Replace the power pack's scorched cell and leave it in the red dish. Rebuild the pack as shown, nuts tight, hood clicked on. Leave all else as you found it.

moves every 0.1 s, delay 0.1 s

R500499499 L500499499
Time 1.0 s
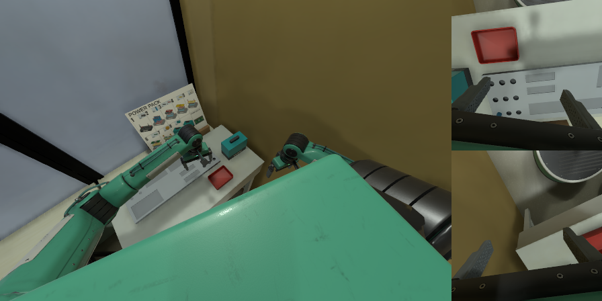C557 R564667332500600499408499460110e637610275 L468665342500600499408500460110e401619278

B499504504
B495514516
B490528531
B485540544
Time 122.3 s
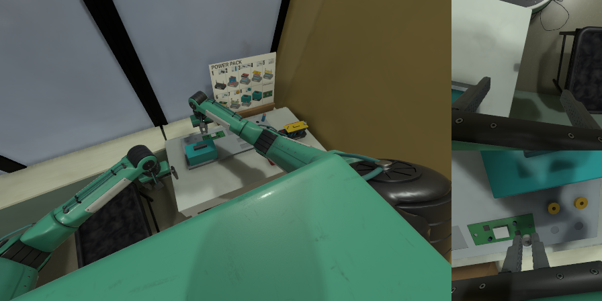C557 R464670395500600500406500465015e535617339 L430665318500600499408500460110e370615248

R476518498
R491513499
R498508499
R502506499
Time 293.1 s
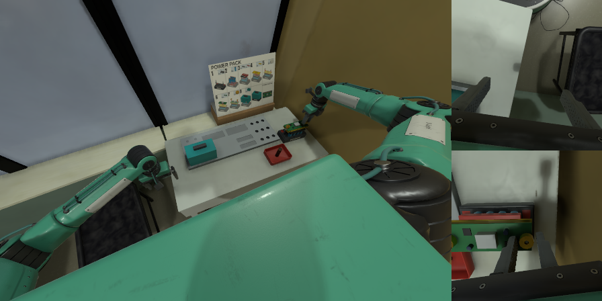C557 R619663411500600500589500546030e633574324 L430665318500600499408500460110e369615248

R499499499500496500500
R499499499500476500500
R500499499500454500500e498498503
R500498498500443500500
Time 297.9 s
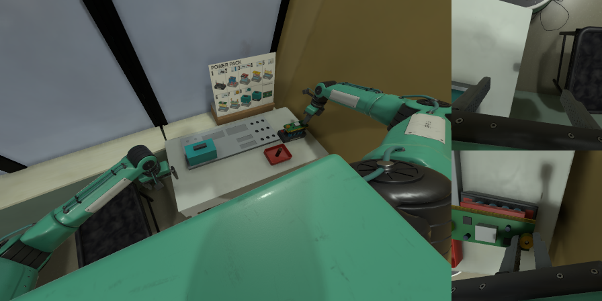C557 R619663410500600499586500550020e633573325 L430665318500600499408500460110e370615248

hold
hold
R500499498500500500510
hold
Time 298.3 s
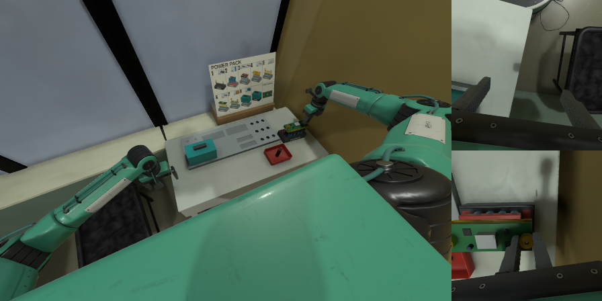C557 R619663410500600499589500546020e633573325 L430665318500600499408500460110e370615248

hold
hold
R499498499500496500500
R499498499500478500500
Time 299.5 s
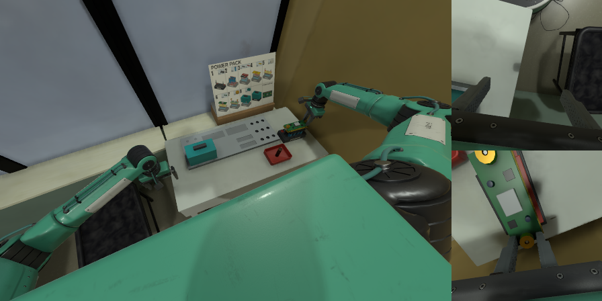C557 R619663410500600500461501592030e632573325 L430665318500600499408500460110e369615248

R499498499500448500500
R500498498500447500500
R500499498500447500500
R500499499500448500500
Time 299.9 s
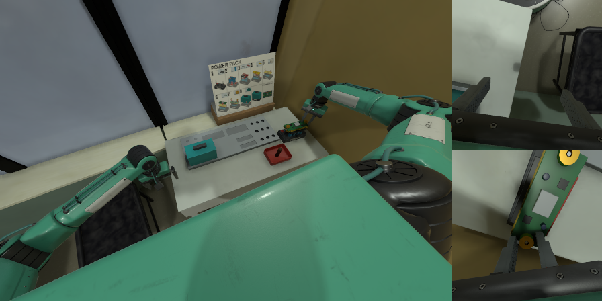C557 R619663410500600500411500546030e633573324 L430665318500600499408500460110e369615248

R499498499500448500500
R499498499500448500500e498499503
R500499499500451499500
R500498499501469500500
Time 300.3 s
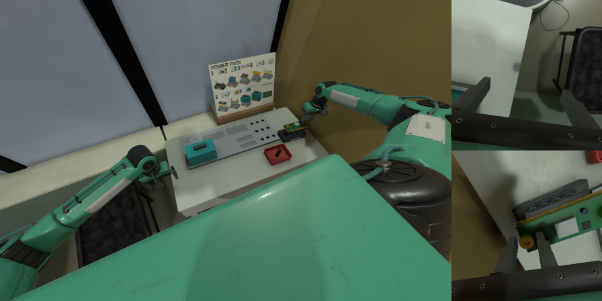C557 R619663411500600499407500463030e632572325 L430665318500600499408500460110e369615248

hold
R500498498500498500500
hold
hold
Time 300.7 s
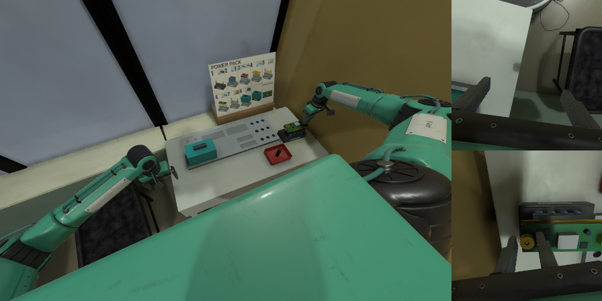C557 R619663410500600500412500453030e633572324 L430665318500600499408500460110e369615248

R499499499500501500471
hold
hold
hold
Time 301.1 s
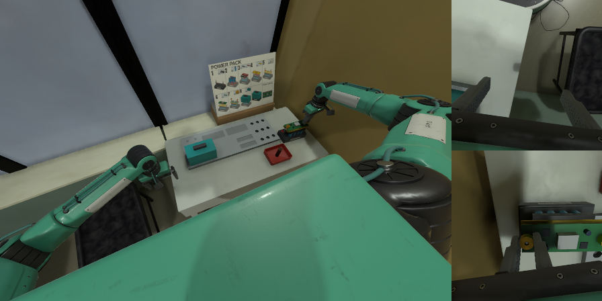C557 R619663410500600499411500454020e633572325 L430665318500600499408500460110e369615248

R499498499500504500500
R499498499500522500500
R499499499501543500500
R499499499501553500500
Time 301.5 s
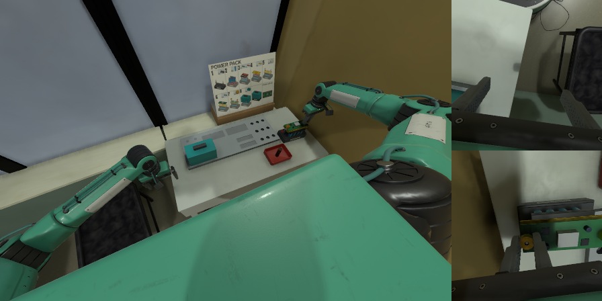C557 R619663410500600500403500475020e633573324 L430665318500600499408500460110e369615248

R499499499500554500500
R498500499500554500500
R498500499500554500500e497500503
R498500499500555500500
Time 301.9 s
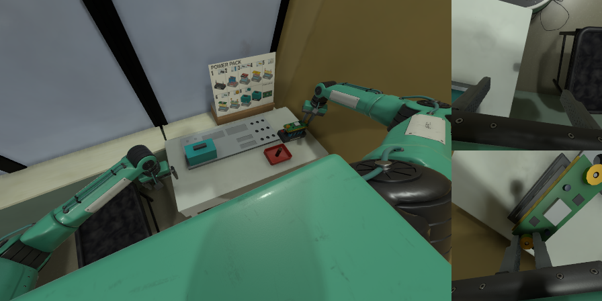C557 R619663410500600500415500553020e632573325 L430665318500600499408500460110e369615248

R498500499500555500500
R498500500500554500500
R498500500500554500500
R499500500500555500500
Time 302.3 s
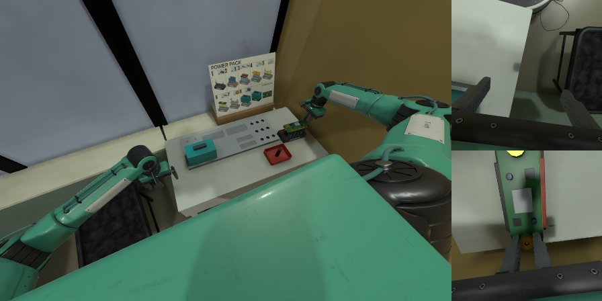C557 R619663411500600499490501600020e632574325 L430665318500600499408500460110e369615248

R499500500500552500500
R499500500501533500500
R499500500501513500500
R499500500500504500500
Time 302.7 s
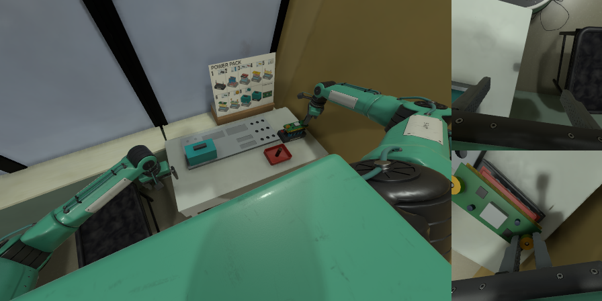C557 R619663411500600500538500593020e632574325 L430665318500600499408500460110e370615248

hold
hold
R499500499500501500510
hold
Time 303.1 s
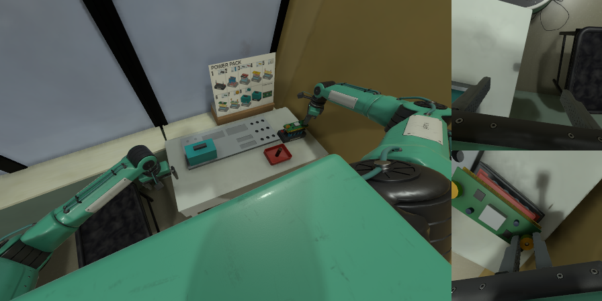C557 R619663411501600499538500592022e632574325 L430665318500600499408500460110e370615248

R500499499
hold
R500497499
R499488499e501492501
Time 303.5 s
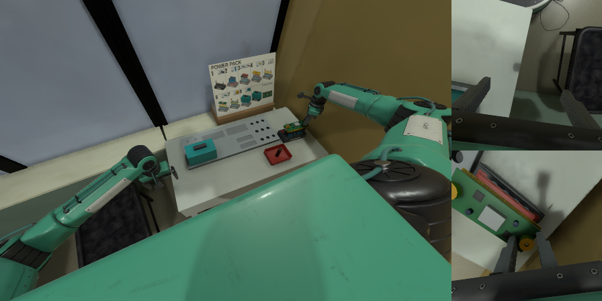C557 R619663411501600499539501592030e632574325 L430665318500600499408500460110e369615248

R496477498501499500500e504489500
R483468493501493500500
R468465488500486500500
R455469485500480500500
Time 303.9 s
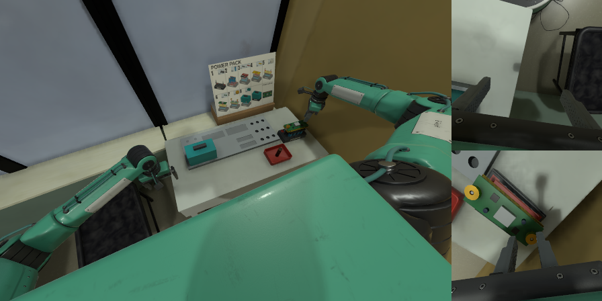C557 R611652409501600500529500596030e635568322 L430665318500600499408500460110e369615248

R446477483500476500500
R443483481499474500500
R441487481499474500500
R440490481500474500500
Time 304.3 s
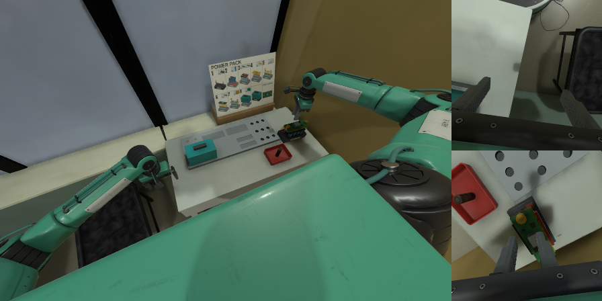C557 R588644401501600500492500600030e635568323 L430665318500600499408500460110e370615248

R440492481500474500500e487506515
R441494480499474500500e484509517
R440495480499474501500e480513519
R440497480499474501500e477516520
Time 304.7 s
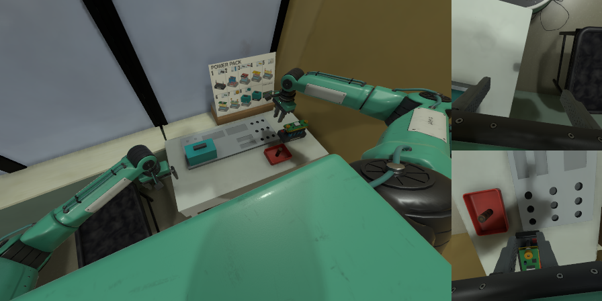C557 R562642394501600500454501589030e629572330 L430665318500600499408500460110e370615248

R440498481500474500500e474515522
R440499481500474500500e470515524
R440499481500474500500
R440500480500473500500
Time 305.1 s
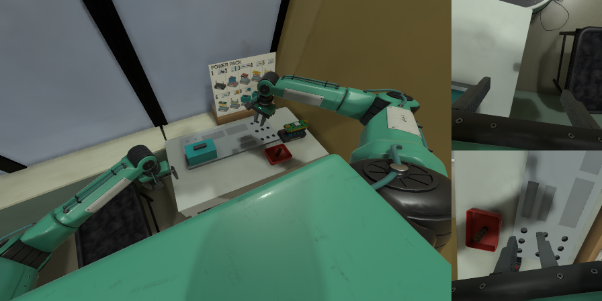C557 R536641386501600500424501565030e617578339 L430665318500600499408500460110e370615248

R440501480500474500500
R440502480500474500500
R440503481500474501500e454512521
R441504481500474501500e452509520
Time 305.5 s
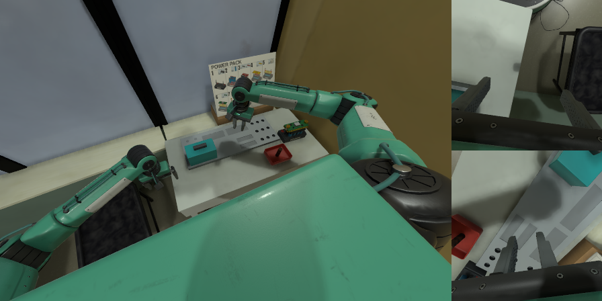C557 R507643377500600500403500525030e599584349 L430665318500600499408500460110e370615248

R441505481500474500500
R441506480500474500500
R441508480500474500500
R444511481500475500500
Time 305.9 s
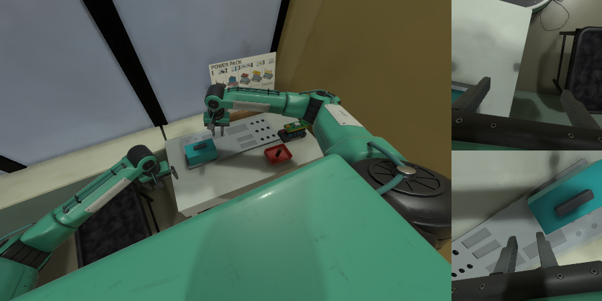C557 R482646369501600500401501486030e577589355 L430664318500600499408500460110e370615248

R449512483500478501500e451506505
R463513488500484501500
R478513492500490501500
R491509495500495500500
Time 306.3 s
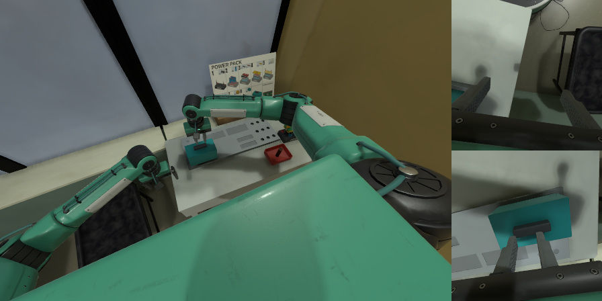C557 R468652365501600499406500466030e561591356 L430665318500600499408500460110e370615248

hold
R500499500
hold
R501500499500500501540
R501502499500500501540
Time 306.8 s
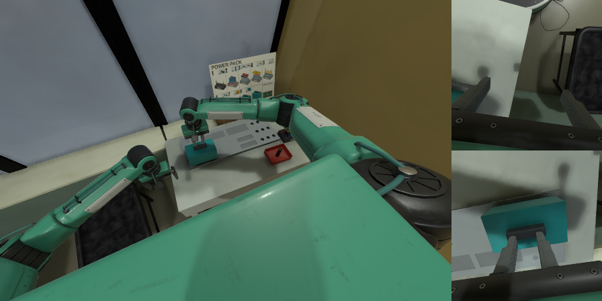C557 R467653365501600499407500464030e560592356 L430665318500600499408500460110e370615248

R501504500500500500540
R501505500500500500524
R501505500
R501506500
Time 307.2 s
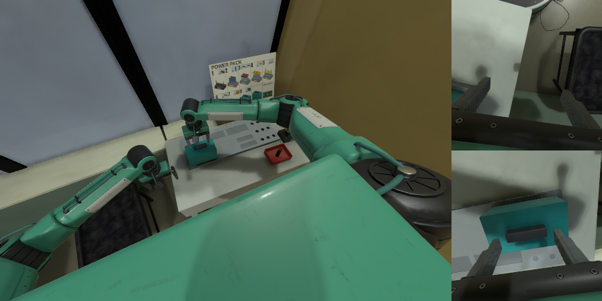C557 R467655365500600499407500464084e560593356 L430665318500600499408500460110e370615248

R501507499
R501512499
R501516499
R500511499
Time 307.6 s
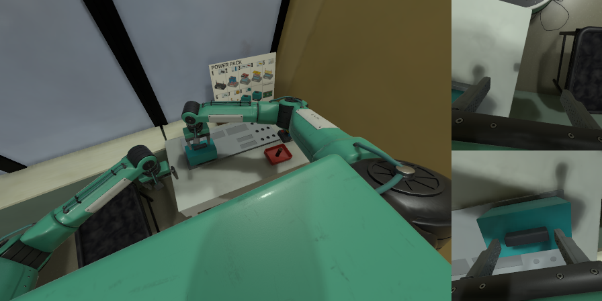C557 R468659365500600499407500464084e560595355 L430665318500600499408500460110e370615248

R500503499
hold
hold
hold
R501499500
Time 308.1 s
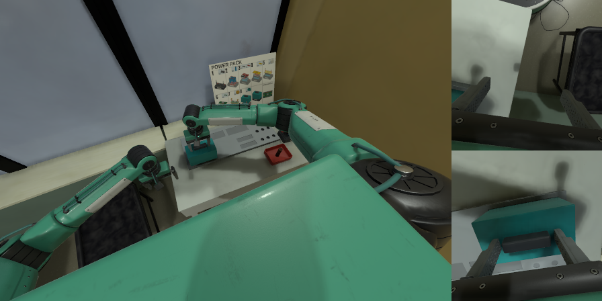C557 R467661365500600499407500464084e560596355 L430665318500600499408500460110e370615248

R502500500
hold
hold
hold
R500499499500500500460
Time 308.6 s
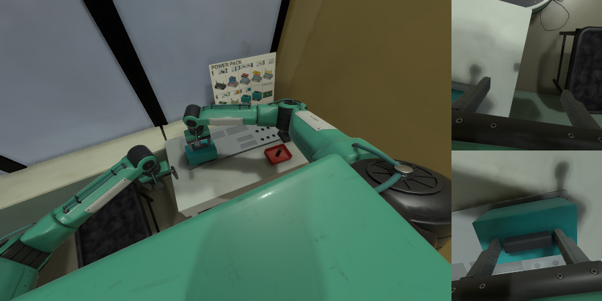C557 R468662365500600499407500464084e560596355 L430665318500600499408500460110e370615248

R500499499500500500460
R501499499501500500460
R501499499501500500490
R501494500500500500490
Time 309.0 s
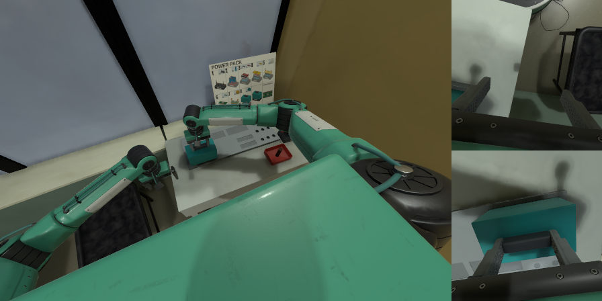C557 R468662365500600500407500464070e560596355 L430665318500600499408500460110e370615248

R501485500500500500490
R509475502
R523469506e521483506
R538469511e535481504
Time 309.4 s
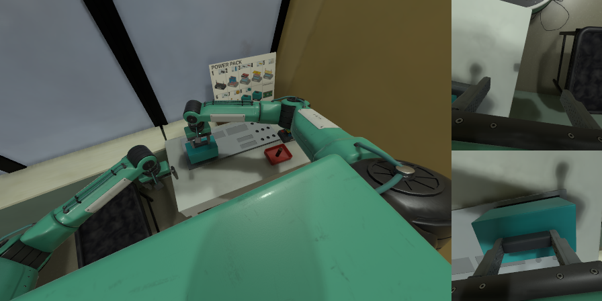C557 R473653366500600500407500464070e566591356 L430665318500600499408500460110e370615248

R549473514e544482500
R556477516500501500500e549483496
R558480517e550484492
R558482517e548484489
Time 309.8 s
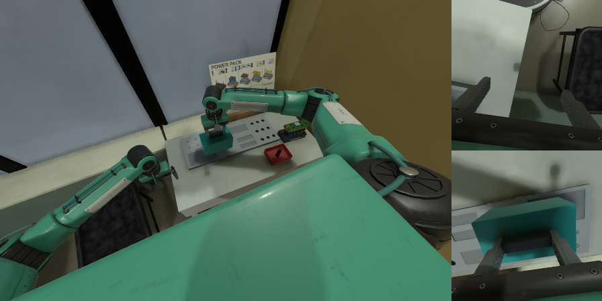C557 R495643373499600500406499465070e587584354 L430665318500600499408500460110e370615248

R558484517e547483486
R558486517500501499500e545483484
R558487516
R558487516500501500500
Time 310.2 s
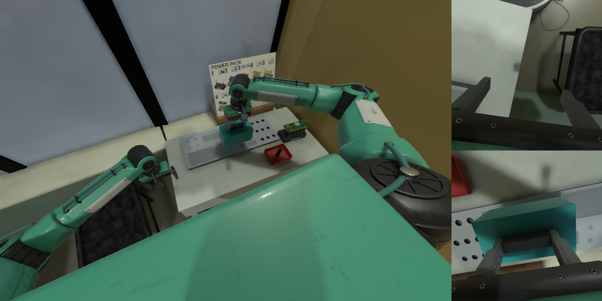C557 R520637381500600500406500466070e607577347 L430665318500600499408500460110e370615248

R558488517500501500500
R559489517
R559490517
R558490517500501499500
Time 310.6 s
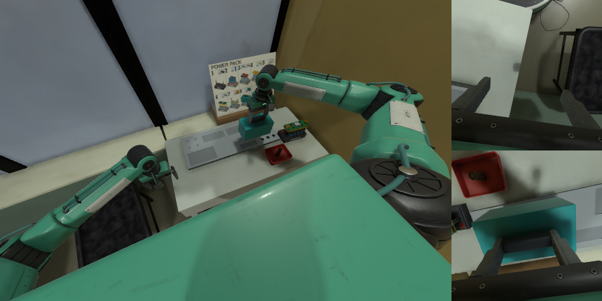C557 R549633390500600500406499467070e623570336 L430665318500600499408500460110e370615248

R558491516e523485480
R558491517e521483481
R559492517501501500500
R559494516
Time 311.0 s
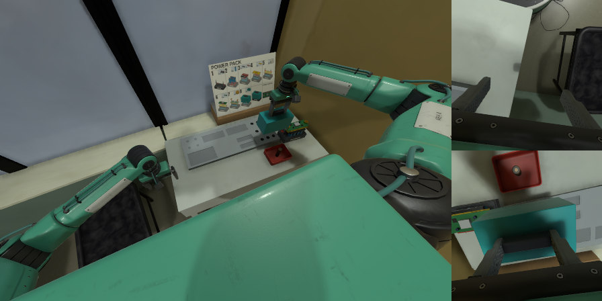C557 R574630397500600500405500468070e633563327 L430665318500600499408500460110e370615248

R559495516500501500500
R557497517
R555500516500501499500
R545504512
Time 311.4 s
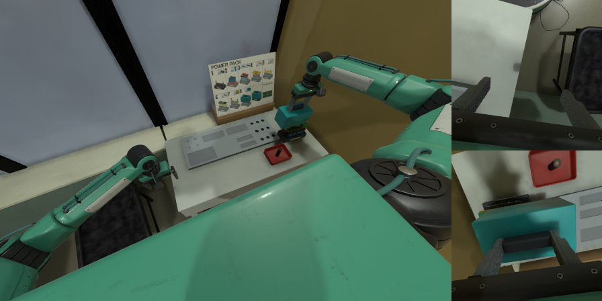C557 R599630405500600499405499469070e637561321 L430664318500600499408500460110e369615248

R531507508
R517508504
R506507501
R500505499
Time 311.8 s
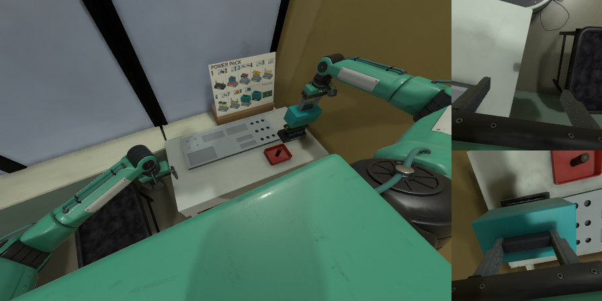C557 R605634407500600499405500469070e637561320 L430664318500600499408500460110e369615248

R499504498
R499502498
R499500499
hold
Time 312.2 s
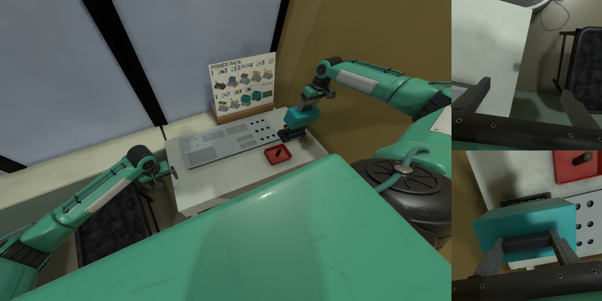C557 R605635407500600499405500469070e637562321 L430665318500600499408500460110e369615248

hold
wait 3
R498497498
hold
hold
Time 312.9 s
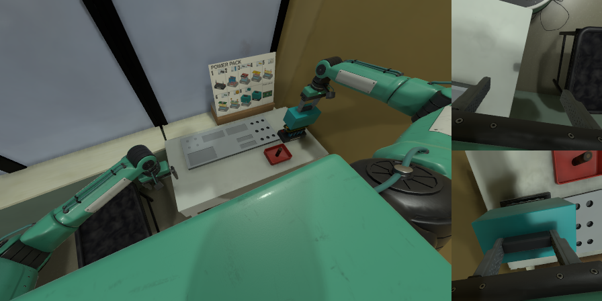C557 R605635407500600499405500469070e637562321 L430665318500600499408500460110e369615248

hold
R500510498
R500523497
R499534497499501500500
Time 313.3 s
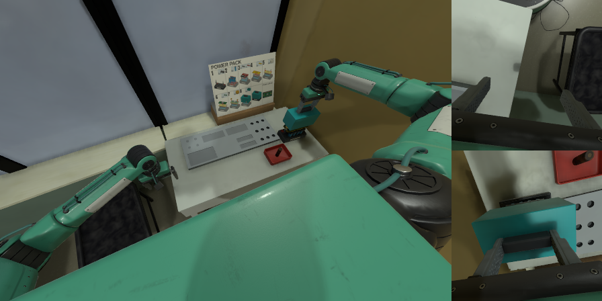C557 R605640406500600499405500469070e637563321 L430664318500600499408500460110e369615248

R500539499
R500533502498500500500
R501522504496500501500
R500509501
